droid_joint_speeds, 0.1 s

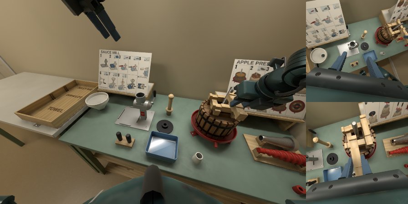R joints 109 79 -89 134 -102 90 69, 404 -320 313, 49 -12 -86, -26 -97 -1, 23. L joints 117 37 -73 82 -74 95 8, 502 136 523, 35 -35 -87, -71 -70 -1, 60. Torso joints 365. Base. Head 0 40. Camera 114 0 564, 77 0 -64, 0 -100 0

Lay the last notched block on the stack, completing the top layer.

[-0.26, -0.52, -0.10, -0.58, -0.29, -0.19, 0.00, 1.00, 0.01, 0.02, 0.01, 0.03, 0.01, 0.00, 0.01, 0.45, 0.000, 0.000, 0.000, 0.00, 0.00, 0.00]
